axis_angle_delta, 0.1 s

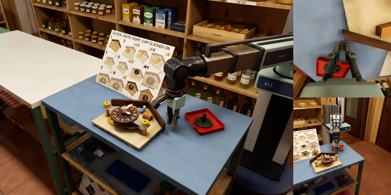R 652 -302 46, 0 0 -100, -24 -97 0, 14. Base. Camera 1303 66 621, -67 -52 -53, -61 79 0

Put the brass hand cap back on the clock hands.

position: 1.5 -2.3 5.3; rotation: 0.55 0.74 0.38 0.1; gripper: 0.0
base: 0.0 0.0 0.0
